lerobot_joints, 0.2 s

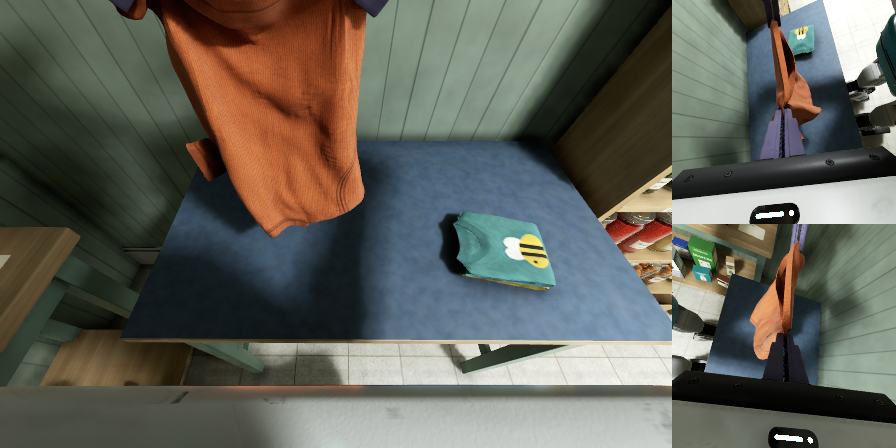R joints 128 40 -86 98 -54 74 -28, 429 -32 418, 22 57 -79, 97 -1 26, 3. L joints 128 58 -87 96 -49 87 -45, 433 179 421, 21 -57 -79, -97 0 -26, 3. Torso joints 321. Base. Head 0 54. Camera 144 0 480, 58 0 -81, 0 -100 0
{"right_j1.pos": 127.7, "right_j2.pos": 39.7, "right_j3.pos": -85.8, "right_j4.pos": 98.4, "right_j5.pos": -53.7, "right_j6.pos": 74.3, "right_j7.pos": -27.5, "right_grip.pos": 3, "left_j1.pos": 128.2, "left_j2.pos": 58.2, "left_j3.pos": -86.7, "left_j4.pos": 95.7, "left_j5.pos": -49.0, "left_j6.pos": 87.1, "left_j7.pos": -44.9, "left_grip.pos": 3, "t1.pos": 321.2, "forward.pos": 0.0, "left.pos": 0.0, "turn_left.pos": 0.0, "pan.pos": -0.1, "tilt.pos": 54.4}

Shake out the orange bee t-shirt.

{"right_j1.pos": 128.1, "right_j2.pos": 43.5, "right_j3.pos": -85.9, "right_j4.pos": 107.7, "right_j5.pos": -54.2, "right_j6.pos": 71.1, "right_j7.pos": -22.8, "right_grip.pos": 1, "left_j1.pos": 128.7, "left_j2.pos": 64.0, "left_j3.pos": -86.7, "left_j4.pos": 105.4, "left_j5.pos": -48.3, "left_j6.pos": 84.7, "left_j7.pos": -41.7, "left_grip.pos": 0, "t1.pos": 320.9, "forward.pos": -0.2, "left.pos": 0.0, "turn_left.pos": 0.0, "pan.pos": -0.1, "tilt.pos": 54.4}
